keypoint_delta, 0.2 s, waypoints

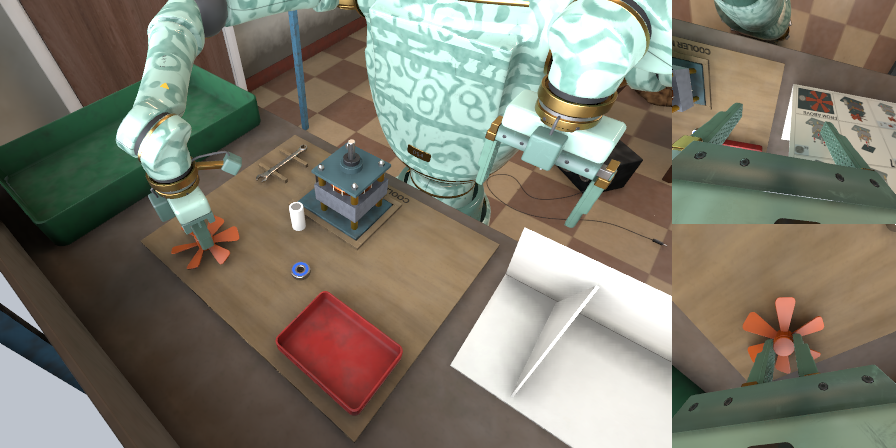R -247 514 417, 0 100 0, 56 0 -83, 26. L 235 367 355, 0 100 0, 75 0 -66, 110. Base. Camera 1375, -2 76 65, 100 3 0

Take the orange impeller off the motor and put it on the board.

R501506500505499491494499507 L500500500 B500500500
